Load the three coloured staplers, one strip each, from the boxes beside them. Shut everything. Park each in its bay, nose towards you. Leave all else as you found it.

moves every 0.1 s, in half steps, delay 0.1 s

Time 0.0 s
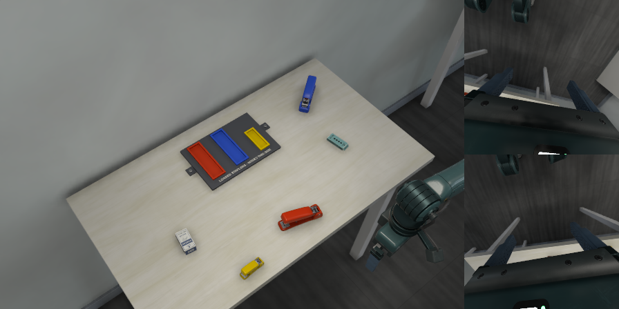C554 R580751363500600500424500435110e645707399 L530734296500600501424500435110e537681221

hold
R500494500 L500494500
R500480500e500482500 L500480500e500482500
R500464500e500464500 L500464500e500464500
R500458500e500456500 L500460500e500456500
R500468500e500464500 L500468500e500462500
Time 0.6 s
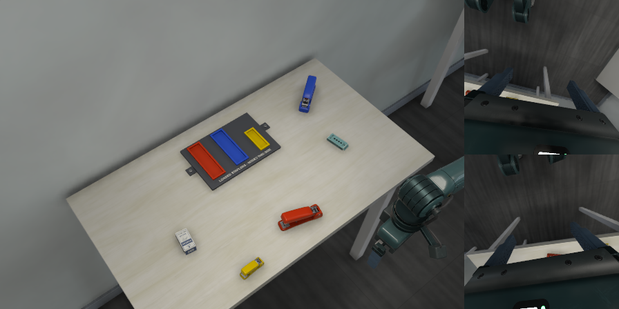C554 R580744363500600500424500435110e645701399 L530728296500600501424500435110e538675221

R500482500e500478500 L500480500e499478498
hold
hold
hold
hold
hold
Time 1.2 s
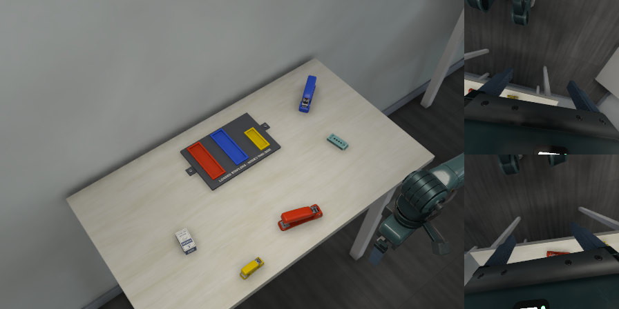C554 R580742363500600500424500435110e645698399 L530725296500600501424500435110e537672221

B504501500
B512503498
B523506497
B534509495
B544512494
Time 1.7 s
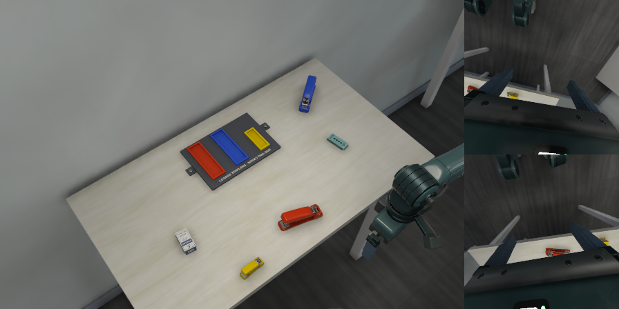C554 R573742368500600500424500435110e639698404 L523725302500600501424500436110e530672226

B553514493
B560516493
B564517492
B566518491
B567518491
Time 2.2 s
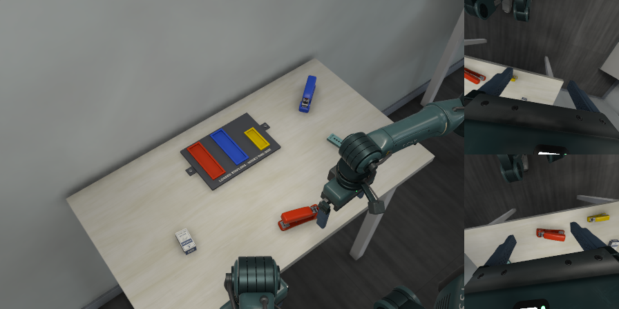C554 R549742389500600500422500438110e616698422 L497725323500600501422500438110e502672248

B565518491
B562517492
B556515492
B550513493
B541510494
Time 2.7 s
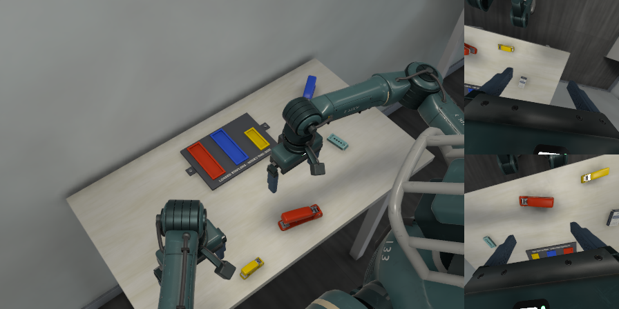C554 R526742411501600500420500440110e594698442 L471725347500600501420500440110e474672271

B531508496
R502498499 B519505498
B509503499
hold
hold
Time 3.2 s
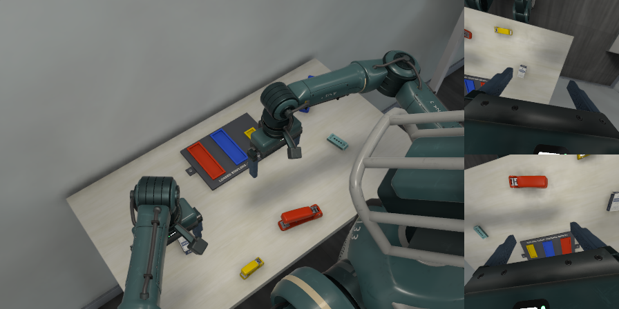C554 R519742417501600500420500441110e587698448 L464725354500600501419500441110e466672278

hold
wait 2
E493502
E472507
E445515
E425520
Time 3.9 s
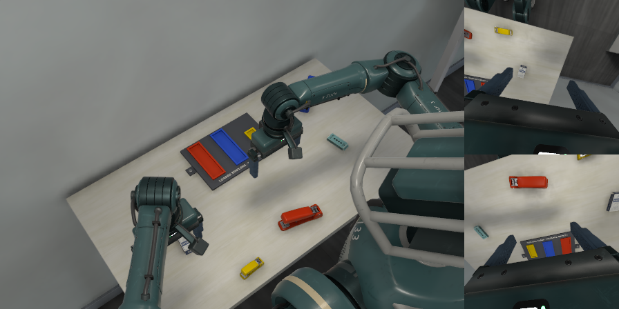C554 R519742417500600500420500441110e587698448 L464725353500600501419500441110e466672278

E426520
E448514
hold
hold
hold
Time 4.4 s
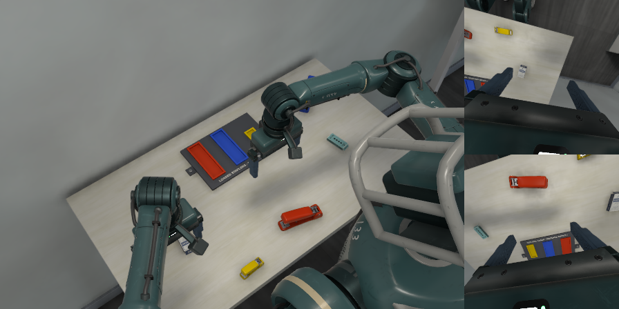C554 R519742417500600500420500441110e587698448 L464725354500600501419500441110e466672278

hold
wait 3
L499500502
L495502504503504502500
L488504506508506503500e500508490
L482506507512510504500e502510487
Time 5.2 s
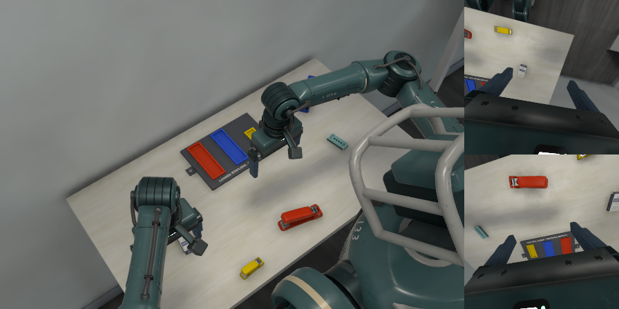C554 R519742417500600500420500441110e587698448 L463725354499600503418501443110e466673277

L476506512515514506500e503512482
L473508517519518511500e501518481
L467508521522522514500e499526477
L465508524525526516500e501528476
L462508529527530520500e500534473
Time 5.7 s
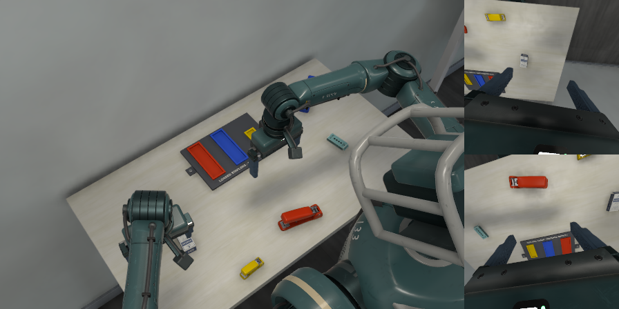C554 R519742417500600500420500441110e587698448 L455727359491597521409501458110e466678272

L461506533529536524500e500540473
L460504540530540530500e498544476
L465500548531544535500e497546478
L470494555534548542500e495552484
L478486561535552548500e493558485
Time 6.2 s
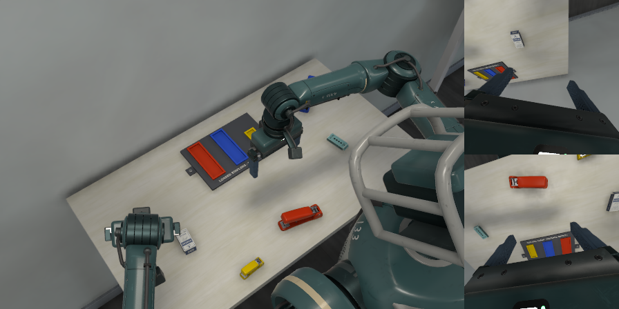C554 R519742417500600500420500441110e587698448 L445728370479582553402480492110e466690266

L486478569534556555500e489560495
L496468576537558564500e489558502
L507456582538558573500e485558511
L518438587542560585500e483558517
L525424585545556595500e481552526
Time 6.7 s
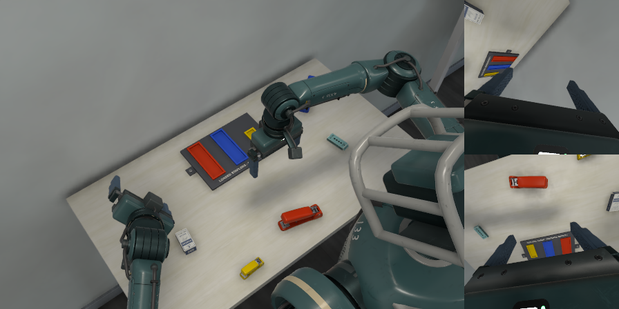C554 R519742417500600500420500441110e587698448 L445718390476544587437425521110e462706268

L530414574544548602500e480548530
L536412563545540605500e481534533
L542414551544534606500e482524531
L550424539541532607500
L559440528538528604500
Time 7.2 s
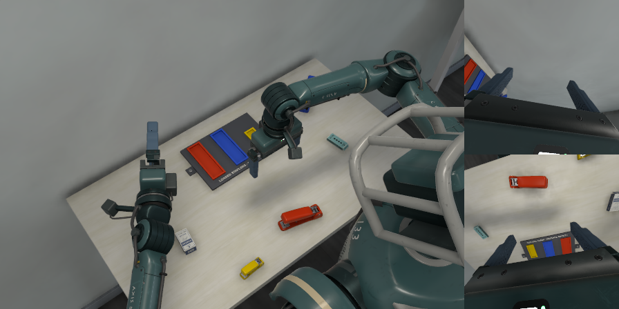C554 R519742417500600500420500441110e587698448 L455697405495492600530405494110e457714277

L568458522536528606500
L577478517534528606500
L583500511532530605500
L588524508529532606500
L588548502526536603500
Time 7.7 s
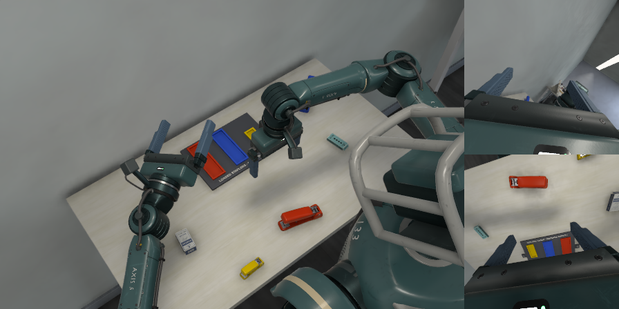C554 R519742417500600500420500441110e587698448 L475693410538479590587474458110e454716286

L586568498523538604500e488494541
L578586492522542603500e488486541
L564596487518544600500e489486542
L546606481514546597500e490482540
L529612477509548593500e492478539
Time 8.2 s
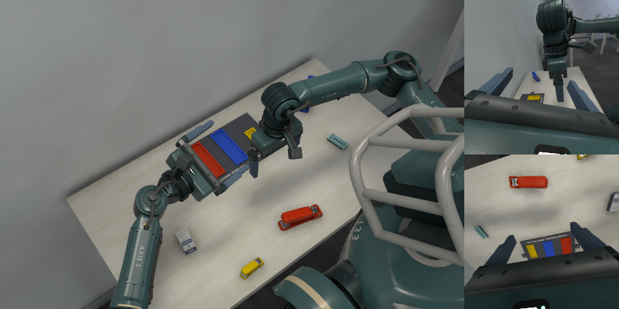C554 R519742417500600500420500441110e587698448 L494715408572519567550554432110e451713296

L510612473505550591500e492470541
L490608470503552587500e493470540
L472596467498550580500e497468535
L458584467494548575500e498468533
L445570467491544570500e499472532
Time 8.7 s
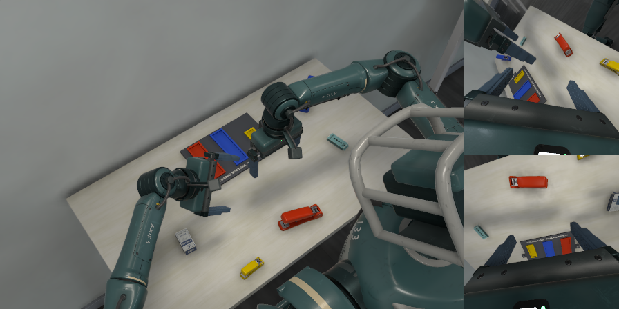C554 R519742417500600500420500441110e587698448 L491742400560571536468563429110e449706306

L435558470490540565500e502468528
L431542472487536558500e502466524
L430530474485534554500e502472524
L433518476486528547500e503474520
L439510478486524539500e504474515
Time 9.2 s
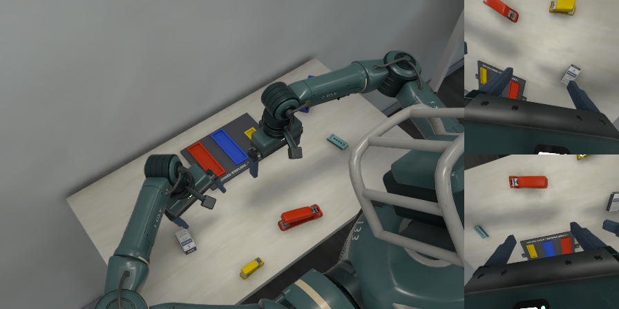C554 R519742417500600500420500441110e587698448 L473752393524596512423526442110e450698312

L447504481487520535500
L453500486489516529500
L464498488492510521500
L474496491494506515500
L486498495496504509500
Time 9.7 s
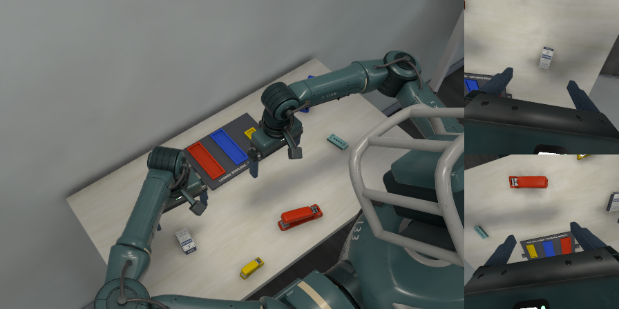C554 R519742417500600500420500441110e587698448 L462752389501600501413502451110e451695314

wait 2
L500500500
hold
L500502500500500500464
L500518500
L500538500
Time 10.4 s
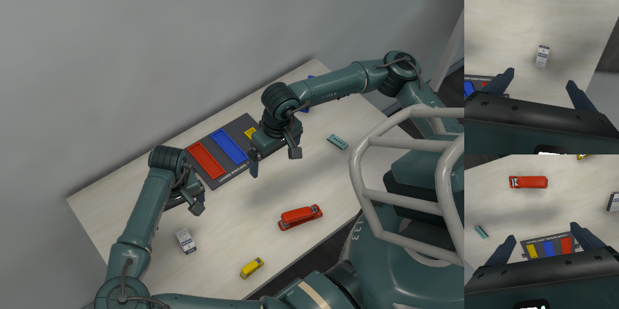C554 R519742417500600500420500441110e587698448 L462754389500600500412500452097e451695315

L500558500e498516503
L500566500e498516503
L501560498
L501544498
L502526501501500498500
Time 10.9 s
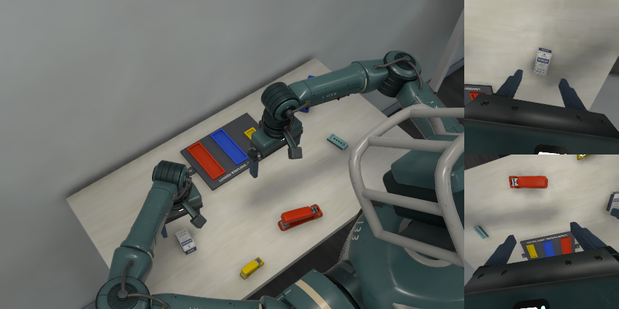C554 R519742417500600500420500441110e587698448 L462768389500600500412499452074e450699316

L502512501
L500504500
hold
L500502500500500500465
L500500500
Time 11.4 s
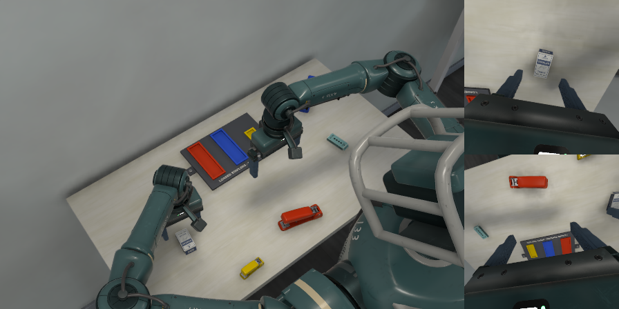C554 R519742417500600500420500441110e587698448 L462770389500600500412500452071e450700316

hold
hold
hold
hold
hold
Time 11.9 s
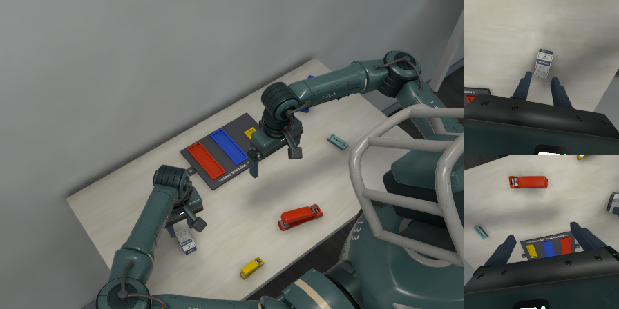C554 R519742417500600500420500441110e587698448 L462770389500600500412500452039e450700316

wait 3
L505522494
L507542488
L505550489
L504544495
L501532498
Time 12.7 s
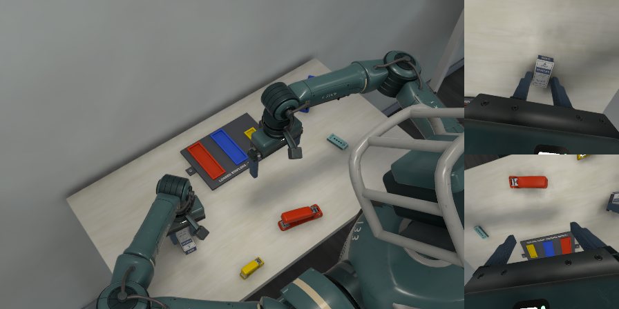C554 R519742417500600500420500441110e587698448 L463779387500600500412500452039e450704316

L500522500
hold
hold
hold
L500502500
L500498500499500502491
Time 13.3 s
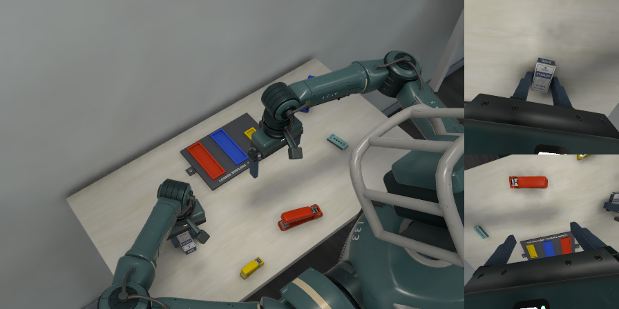C554 R519742417500600500420500441110e587698448 L463781387500600501412501452039e450705316

hold
hold
L500498500
hold
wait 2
R502502507492520507460 L500474500501498498500
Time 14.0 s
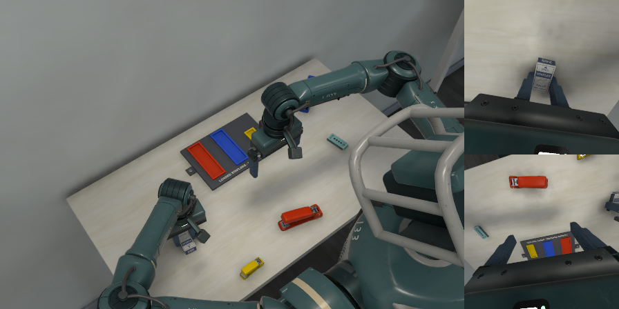C554 R519742417500600500420500441110e587698448 L463780387500600500412500452031e450704316

R505504514483540513460 L503450502500494497500
R507506520477556518460 L511446508503482492500
R506506522473566520460 L519462511505468486500
R506506522469568519460 L522476511506462482500e500492490
R508506523468566516460 L522484514506462482500
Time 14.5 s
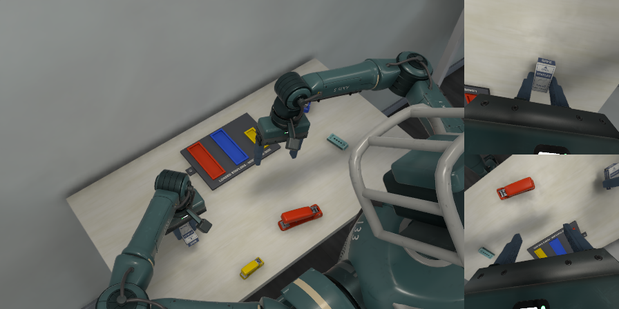C554 R520743421484598485403481482075e601705453 L466770389507600503421507439031e450701314

R506506519472552512460 L525488516507458480500
R505504514477540508460 L530490517505450476500
R505502514472540507460 L535488520505442469500
R507502518467546508460 L536486522503438465500
R506504522461550506466 L530486520501450471500
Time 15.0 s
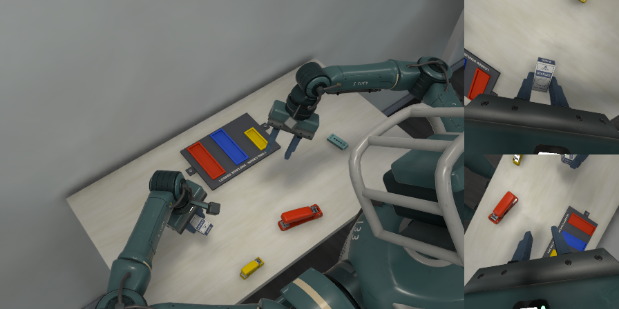C554 R522744426466590472408475531030e615712455 L473767393525596516459525412031e449703311

R506502522458552506500 L524490515498460476500
R506502519465542504500 L525490516497460473500e500498493
R505502514469532502500e534514498 L531488518495452466500
R505502514464534501500 L535484520492446460500
R506502519456540500500 L535482520491448459500
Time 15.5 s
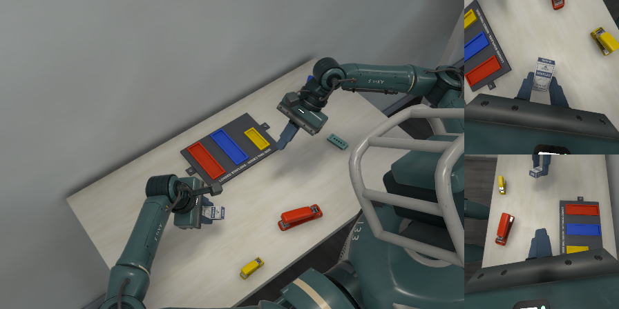C554 R523745430450577461429489570000e626717455 L481763398541587527506527404031e449704309

R509502521450542498500 L529486518490458466500
R509502521450540498500 L524488515491468471500
R507500518457532498500 L525488516488464466500
R505500514464524498500 L530484520485458457500
R505500516456526495500 L533482519481456451500
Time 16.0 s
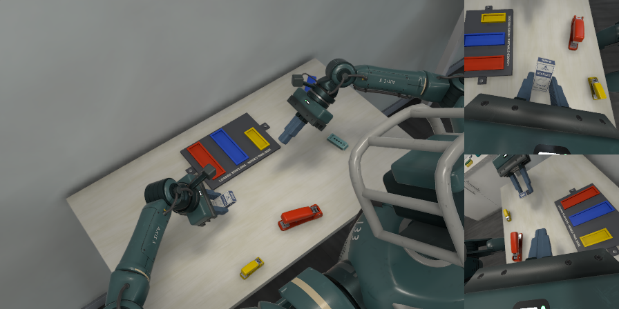C554 R525745435436560451456524587000e635723453 L488760403556574538548508413031e449707308

R509500521445530494500 L533484519480460453500
R511500523442530495500 L528486516484468461500
R509500521448524494500 L522488514486476468500
R505500516455518494500 L524484515482474460500
R507500515458514494500 L530480520475468449500
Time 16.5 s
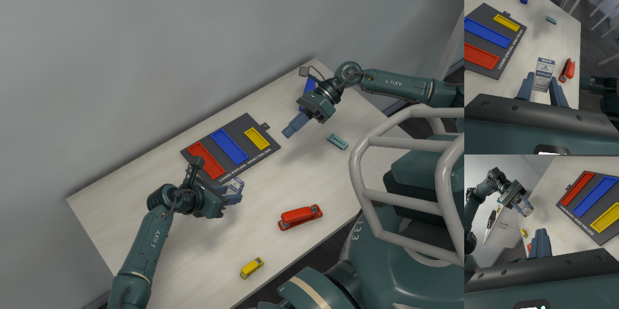C554 R527745440427539445479564574000e640728450 L495756407568557547569474432031e449710308

R510500517447516491500 L533482519472470447500
R511500523435516490500 L530482517475474449500e501514508
R511500523440514491500 L524486515479480457500
R507498518449510492500 L522486514480484463500
R505500514454506491500 L527484514474484454500
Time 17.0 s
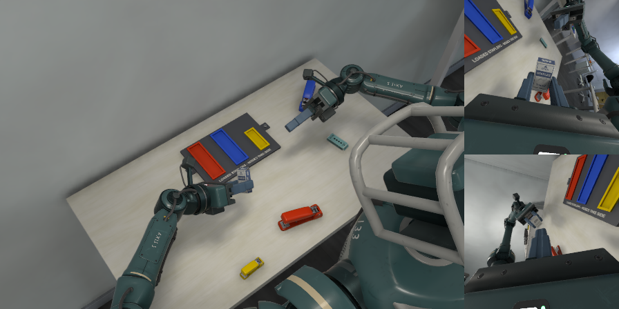C554 R530744446421517441493593536000e642733448 L503751412577536553561432459031e450714310

R499500509456506493500 L533478519468484442500
R484500498460506493500 L535476520464484434500
R466500485466504495500 L535476520462488433500
R445500467480502497500 L527480517469490445500
R434500454 L519486514476494458500
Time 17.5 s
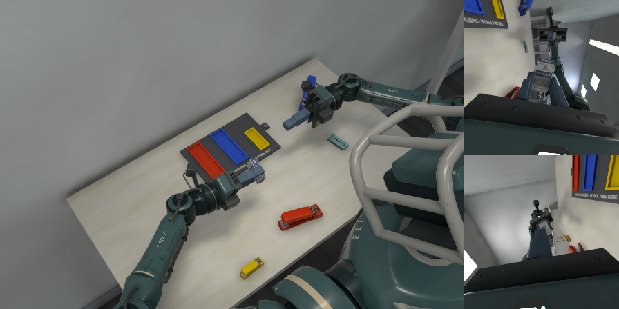C554 R525744445419500441500600501000e637738447 L511746417582509557518402490031e451722315

R439500455 L511490508486496472500
R452500465 L508496506492498484500e500504507
R468500476e478500506
R482500487 L502498501
R492498494 L498498499500500500500
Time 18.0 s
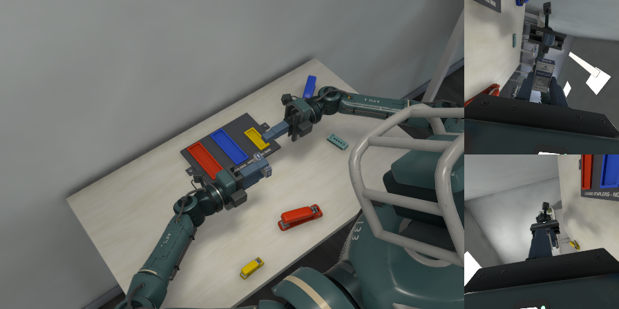C554 R513744436419500441500600500000e630739448 L513744419581500559500400500031e451724316

hold
R500500500
hold
hold
R498498479500504500500
R495498459500510500500
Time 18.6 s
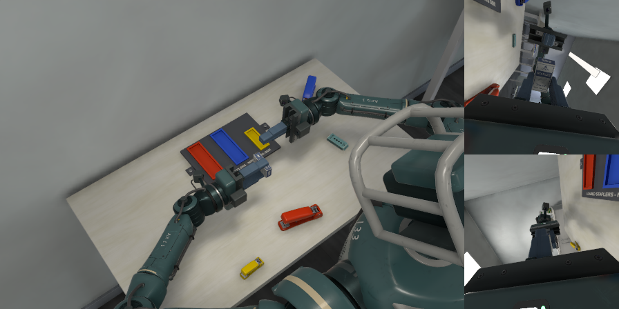C554 R512744434418500442500600500000e630740448 L513744419581500559500400500031e451724316

R492498457500510500500
R488498469500506500500
R485500479
R483500485
R484500495
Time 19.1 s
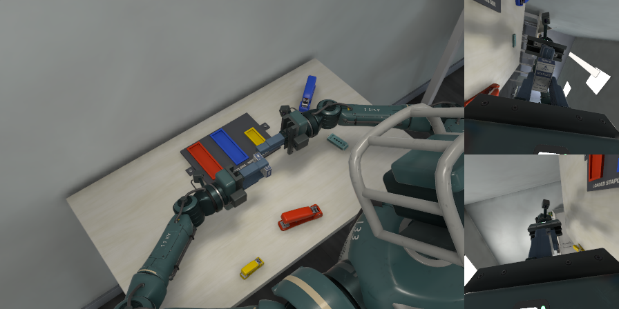C554 R509744426416500446500600500000e630741448 L513744419581500559500400500031e451724316

R484500501
R484500498
R482500494 L503500500
R483500490
R484500491500500500539 L502500501
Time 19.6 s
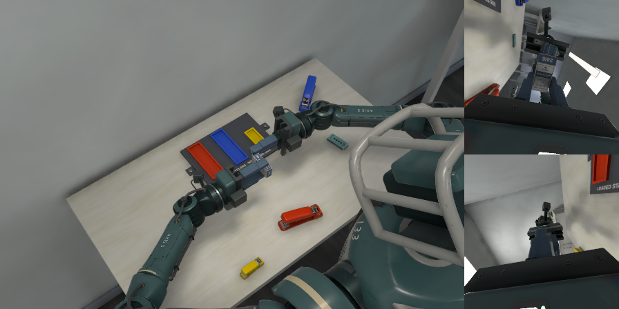C554 R504744425416500446500600500000e626741448 L513744418581500559500400500031e451724316

R491500496
R496500499
hold
hold
hold
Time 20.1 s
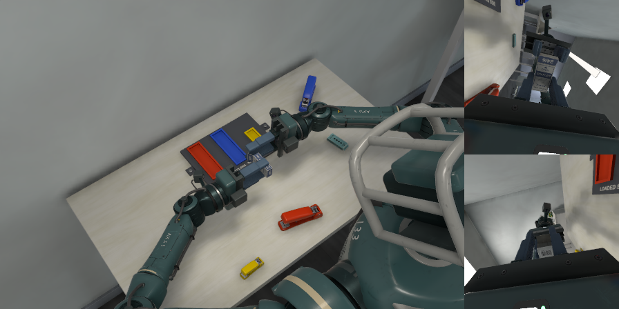C554 R503744425416500446500600500039e625741448 L513744419581500559500400500031e451724316

hold
hold
hold
R512500507500498500500
R525500513500494500500
R530502517500490500500
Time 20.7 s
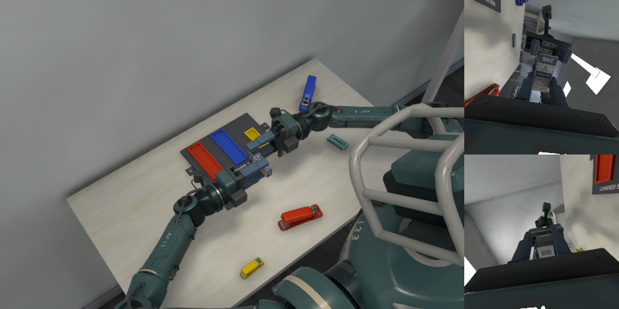C554 R505744426416500445500600500039e626741448 L513744419581500559500400500031e451724316

R528502516500490500500
R519502509
hold
hold
R500500500500500500461
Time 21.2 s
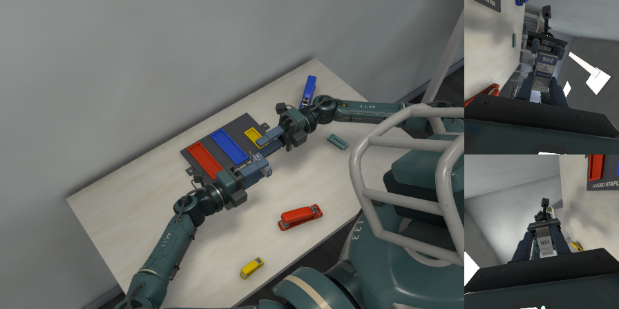C554 R509744428419500441500600500039e628740448 L513744419581500559500400500031e451724316

hold
hold
hold
hold
hold
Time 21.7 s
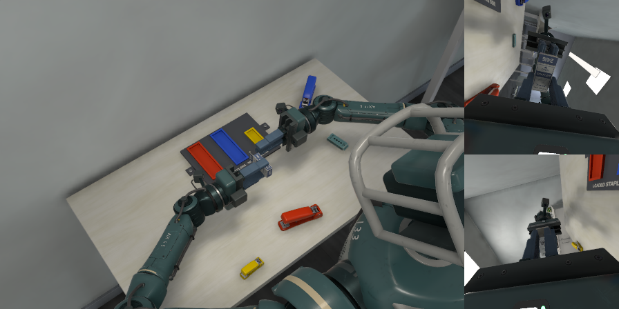C554 R509744428419500441500600500003e628741448 L513744419581500559500400500031e451724316

hold
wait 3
R498500499
R498500493
R495500486
R491500489
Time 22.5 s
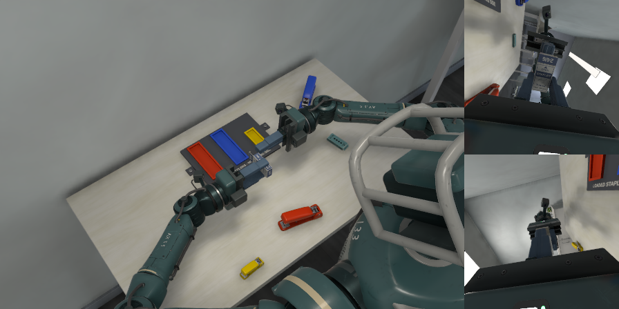C554 R509744427419500441500600500000e628741448 L513744419581500559500400500031e451724316

R486500492
R484500495
R484500495
R485500494
R485500489
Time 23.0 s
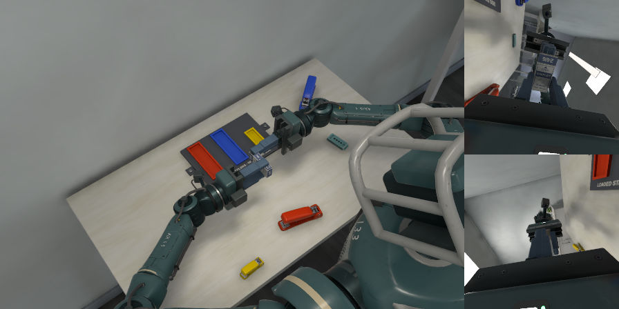C554 R505744425419500441500600500000e624741448 L513744419581500559500400500031e451724316

R487500488
R489498487500500500539
hold
R498500496
hold
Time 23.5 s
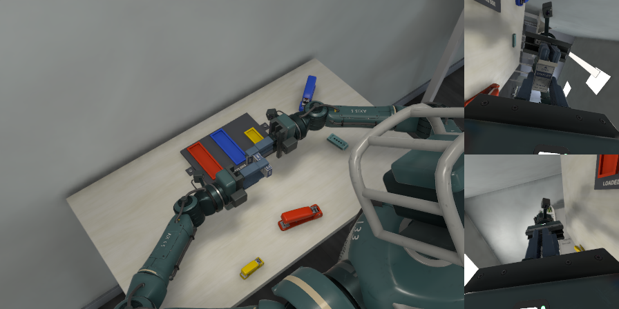C554 R503744423419500441500600500015e622741448 L513744419581500559500400500031e451724316

hold
hold
hold
hold
hold
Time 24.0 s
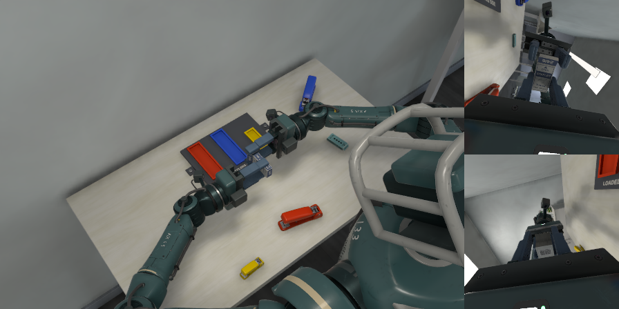C554 R503744423419500441500600500039e622742448 L513744419581500559500400500031e451724316

hold
R512500494
R523500489
R528498486
R527500487
R516500492
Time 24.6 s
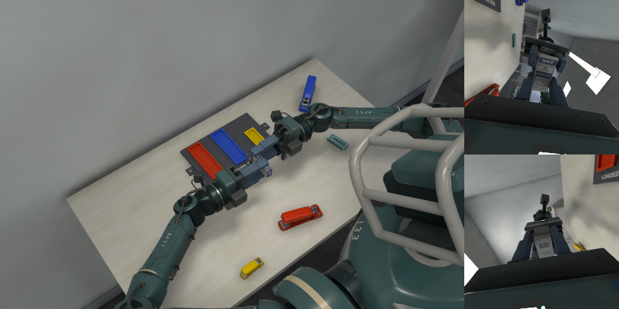C554 R507744420419500441500600500039e628741448 L513744419581500559500400500031e451724316

R507500498
hold
R500500500500500500491
hold
hold
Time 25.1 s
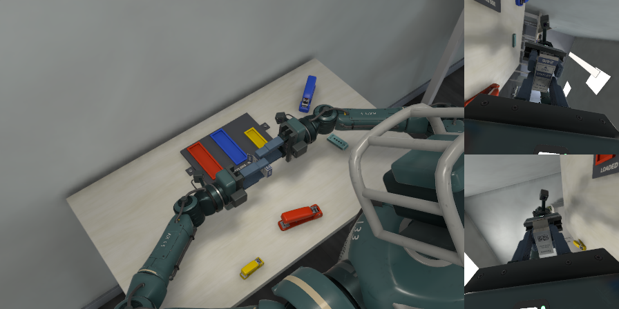C554 R509744420419500441500600500031e629741447 L513744419581500559500400500031e451724316

hold
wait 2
L500500500500500500509
hold
L500500500
hold
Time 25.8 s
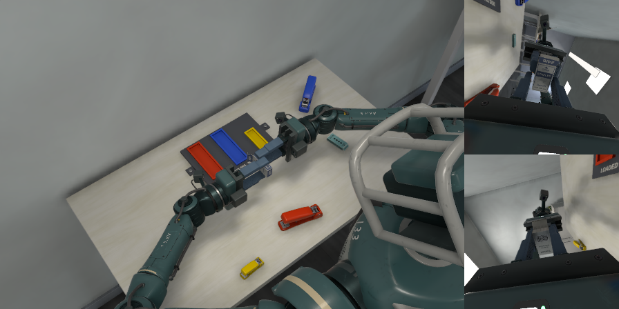C554 R509744420419500441500600500031e628741447 L513744419581500559500400500040e451724316

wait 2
R519502514501498498500 L479496485
R537504524504494495500 L455494467
R539510524511484488500 L431490449
R529516511517474483500 L418486440
R518520506520474480500 L405484433
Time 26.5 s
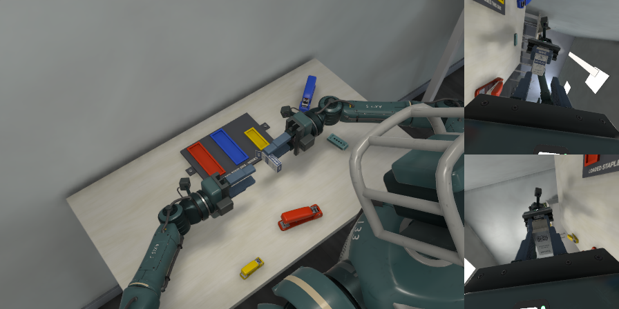C554 R516746424426510433507599508031e631736449 L500742409581500559500400500040e451720305

R514520501519474481500 L405486430
R516524499527466477500 L406486431
R518528499533460475500 L411486435
R517524500531464478500 L425488447e505482469
R516522499527470483500 L444492459
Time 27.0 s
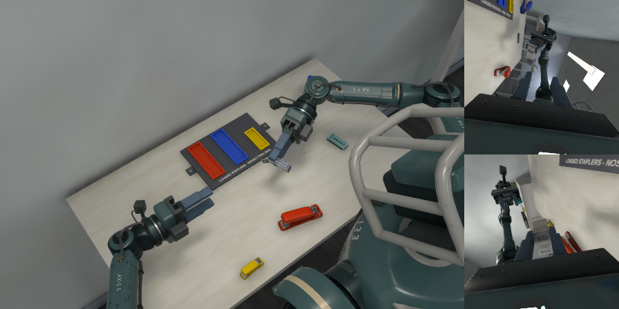C554 R520752424453540421519592535031e620726453 L477739392581500559500400500040e452716290

R516522499529468484500 L469496478
R517524500535462486500 L489500492
R522530501542456486500
R526534502548452488500e446454500
R528534503551450491500
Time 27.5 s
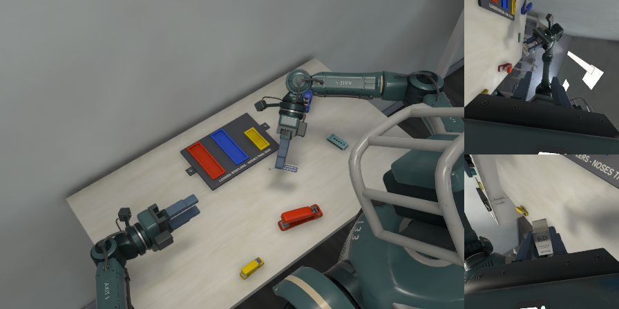C554 R525760424487570430510572569031e607717454 L473738389581500559500400500040e453715289

R526532504552448496500
R526534504553448502500
R526532504552448506500
R526532504551450512500
R525532506551450515500
